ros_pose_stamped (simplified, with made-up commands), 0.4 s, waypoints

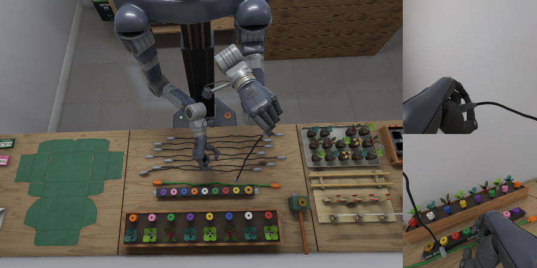R 495 61 127, 43 61 -66, 81 -58 0, 17, tips 17 24 107, 17 69 108, 6 43 74, -10 40 66, -21 39 60. L 529 207 544, 65 52 -55, -65 1 -76, 2, tips 17 -34 107, 18 -57 108, 6 -45 63, -10 -43 56, -22 -42 51. Base. Camera 760 55 1143, -37 -4 -93, 2 100 -5
right_pose: {position: {x: 0.4951, y: 0.0611, z: 0.1273}, orientation: {x: -0.810, y: -0.417, z: -0.366, w: 0.190}}
right_gripper: {position: 0.0175}
right_thumb: {thumb_x: 0.0169, thumb_y: 0.0239, thumb_z: 0.1065}
right_index: {index_x: 0.0169, index_y: 0.0694, index_z: 0.1081}
right_middle: {middle_x: 0.0064, middle_y: 0.0434, middle_z: 0.0739}
right_ring: {ring_x: -0.0099, ring_y: 0.0402, ring_z: 0.0661}
right_little: {little_x: -0.0213, little_y: 0.0390, little_z: 0.0597}
left_pose: {position: {x: 0.5293, y: 0.2068, z: 0.5443}, orientation: {x: -0.696, y: 0.538, z: -0.111, w: 0.462}}
left_gripper: {position: 0.0025}
left_thumb: {thumb_x: 0.0169, thumb_y: -0.0336, thumb_z: 0.1065}
left_index: {index_x: 0.0184, index_y: -0.0573, index_z: 0.1077}
left_middle: {middle_x: 0.0062, middle_y: -0.0447, middle_z: 0.0628}
left_ring: {ring_x: -0.0105, ring_y: -0.0432, ring_z: 0.0557}
left_little: {little_x: -0.0221, little_y: -0.0419, little_z: 0.0510}
base: {forward: 0.0000, left: 0.0000, turn_left: 0.000}

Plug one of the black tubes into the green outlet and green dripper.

right_pose: {position: {x: 0.5053, y: 0.0709, z: 0.1173}, orientation: {x: -0.804, y: -0.434, z: -0.342, w: 0.218}}
right_gripper: {position: 0.0179}
right_thumb: {thumb_x: 0.0165, thumb_y: 0.0235, thumb_z: 0.1074}
right_index: {index_x: 0.0165, index_y: 0.0694, index_z: 0.1080}
right_middle: {middle_x: 0.0066, middle_y: 0.0432, middle_z: 0.0745}
right_ring: {ring_x: -0.0098, ring_y: 0.0399, ring_z: 0.0657}
right_little: {little_x: -0.0214, little_y: 0.0389, little_z: 0.0598}
left_pose: {position: {x: 0.5293, y: 0.2068, z: 0.5503}, orientation: {x: -0.696, y: 0.538, z: -0.111, w: 0.462}}
left_gripper: {position: 0.0000}
left_thumb: {thumb_x: 0.0180, thumb_y: -0.0397, thumb_z: 0.1035}
left_index: {index_x: 0.0194, index_y: -0.0513, index_z: 0.1046}
left_middle: {middle_x: 0.0063, middle_y: -0.0447, middle_z: 0.0627}
left_ring: {ring_x: -0.0107, ring_y: -0.0435, ring_z: 0.0555}
left_little: {little_x: -0.0215, little_y: -0.0411, little_z: 0.0512}
base: {forward: -0.0001, left: 0.0000, turn_left: -0.001}
